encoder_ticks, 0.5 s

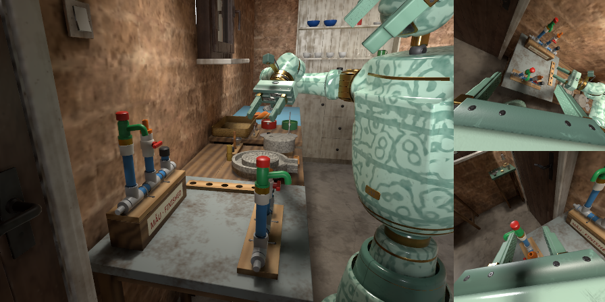R joints 99 50 -75 135 77 -69 -110, 482 -61 1105, 61 58 -53, 69 -73 -1, 54. L joints 115 61 -48 110 -109 117 9, 436 237 1285, 48 -48 -73, -32 -87 36, 110. Torso joints 277. Base. Camera 728 627 1242, -21 -93 -31, -98 22 -1
3169,2614,1200,3583,2925,1258,796,54,3361,2739,1498,3304,807,3377,2150,110,277,0,0,2048

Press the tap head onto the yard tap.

done
